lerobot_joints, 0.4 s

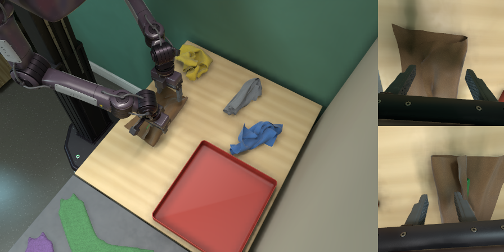R joints -3 0 -17 82 -26 -72 -48, 404 -48 859, 5 17 -98, -100 0 -5, 44. L joints -14 11 -25 97 -8 -70 -55, 357 94 863, 15 -7 -99, 99 0 15, 85. Torso joints 947. Base. Camera 799 -510 1957, -24 42 -88, 85 53 2
{"right_j1.pos": -2.8, "right_j2.pos": -0.2, "right_j3.pos": -17.2, "right_j4.pos": 82.3, "right_j5.pos": -25.9, "right_j6.pos": -72.5, "right_j7.pos": -47.7, "right_grip.pos": 40, "left_j1.pos": -14.0, "left_j2.pos": 10.7, "left_j3.pos": -25.5, "left_j4.pos": 96.6, "left_j5.pos": -7.7, "left_j6.pos": -69.6, "left_j7.pos": -55.0, "left_grip.pos": 77, "t1.pos": 947.0, "forward.pos": 0.0, "left.pos": 0.0, "turn_left.pos": 0.0}

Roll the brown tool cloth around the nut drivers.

{"right_j1.pos": 0.0, "right_j2.pos": -1.5, "right_j3.pos": -16.1, "right_j4.pos": 75.9, "right_j5.pos": -26.2, "right_j6.pos": -71.5, "right_j7.pos": -48.5, "right_grip.pos": 49, "left_j1.pos": -12.7, "left_j2.pos": 1.2, "left_j3.pos": -13.9, "left_j4.pos": 91.7, "left_j5.pos": -18.1, "left_j6.pos": -74.1, "left_j7.pos": -59.2, "left_grip.pos": 89, "t1.pos": 947.0, "forward.pos": -0.1, "left.pos": -0.1, "turn_left.pos": 0.0}
